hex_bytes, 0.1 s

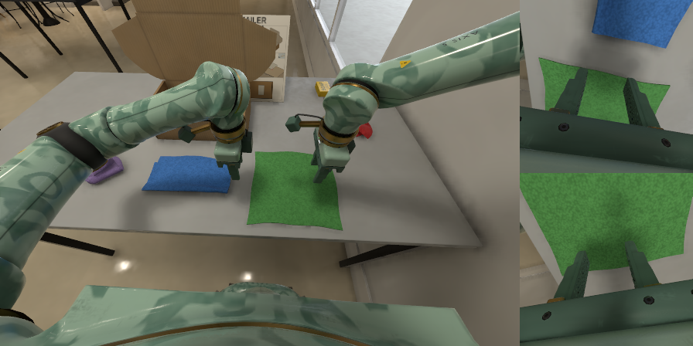R 148 368 256, 0 100 1, 6 -1 100, 45. L -60 369 266, 1 100 0, 7 0 100, 46. Base. Head 3 56. Camera 474, 0 83 56, 100 0 0

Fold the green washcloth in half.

77081889D8028007F096776B8188A08078027F198F800800800800800
